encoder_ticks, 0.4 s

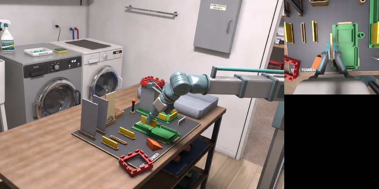R joints 43 91 111 124 -23 -70 51, 562 -587 95, 0 -51 -86, -100 -1 0, 4. Torso joints 643. Base. Camera 1447 -46 609, -77 -52 -36, -59 80 10
2533,3079,111,124,1782,1250,2629,4,643,0,0,2048

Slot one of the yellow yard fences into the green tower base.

2568,3056,61,73,1790,1282,2604,0,643,0,0,2048
